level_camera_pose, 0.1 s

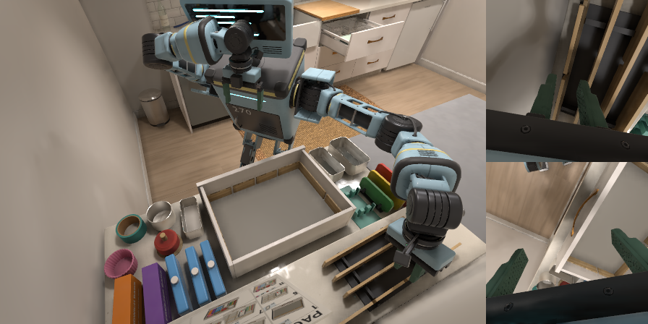R -23 439 686, 0 100 0, 89 0 -45, 110. L 358 603 188, 10 97 -23, -42 25 87, 28. Base. Camera 802, -4 73 68, 100 6 0
R494610421500600500589500455110 L590651297510597477458525587028 B500500500

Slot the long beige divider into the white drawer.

L590654293512596474458529586028
